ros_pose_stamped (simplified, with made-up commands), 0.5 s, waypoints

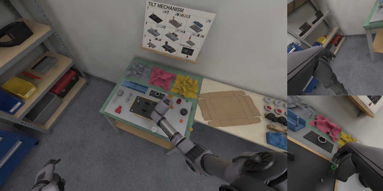R 459 -402 800, 1 -1 -100, 42 -91 2, 28, tips 15 25 124, 22 68 125, 5 67 125, -11 40 65, -27 38 59. L 456 338 889, 0 0 -100, -100 0 0, 96, tips 15 12 123, 26 -105 124, 5 -106 125, -16 -106 122, -40 -102 103. Base. Head -36 60. Camera 214 -39 1668, 41 -29 -87, -58 -81 0
right_pose: {position: {x: 0.4587, y: -0.4019, z: 0.7997}, orientation: {x: 0.977, y: 0.215, z: 0.003, w: 0.008}}
right_gripper: {position: 0.0278}
right_thumb: {thumb_x: 0.0153, thumb_y: 0.0246, thumb_z: 0.1243}
right_index: {index_x: 0.0223, index_y: 0.0676, index_z: 0.1252}
right_middle: {middle_x: 0.0050, middle_y: 0.0673, middle_z: 0.1254}
right_ring: {ring_x: -0.0113, ring_y: 0.0399, ring_z: 0.0653}
right_little: {little_x: -0.0271, little_y: 0.0381, little_z: 0.0590}
left_pose: {position: {x: 0.4560, y: 0.3384, z: 0.8886}, orientation: {x: 0.707, y: -0.707, z: 0.000, w: 0.000}}
left_gripper: {position: 0.0960}
left_thumb: {thumb_x: 0.0150, thumb_y: 0.0120, thumb_z: 0.1231}
left_index: {index_x: 0.0259, index_y: -0.1054, index_z: 0.1244}
left_middle: {middle_x: 0.0050, middle_y: -0.1062, middle_z: 0.1253}
left_ring: {ring_x: -0.0161, ring_y: -0.1063, ring_z: 0.1217}
left_little: {little_x: -0.0397, little_y: -0.1020, little_z: 0.1032}
base: {forward: 0.0000, left: 0.0000, turn_left: 0.000}
head: {pan: -0.620, tilt: 1.049}

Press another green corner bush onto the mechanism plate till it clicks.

right_pose: {position: {x: 0.4587, y: -0.4019, z: 0.8097}, orientation: {x: 0.976, y: 0.215, z: 0.006, w: 0.034}}
right_gripper: {position: 0.0264}
right_thumb: {thumb_x: 0.0152, thumb_y: 0.0262, thumb_z: 0.1243}
right_index: {index_x: 0.0225, index_y: 0.0685, index_z: 0.1252}
right_middle: {middle_x: 0.0050, middle_y: 0.0676, middle_z: 0.1253}
right_ring: {ring_x: -0.0113, ring_y: 0.0398, ring_z: 0.0656}
right_little: {little_x: -0.0274, little_y: 0.0381, little_z: 0.0592}
left_pose: {position: {x: 0.4559, y: 0.3386, z: 0.8881}, orientation: {x: 0.707, y: -0.707, z: 0.000, w: 0.000}}
base: {forward: -0.0001, left: -0.0001, turn_left: 0.000}
head: {pan: -0.618, tilt: 1.049}
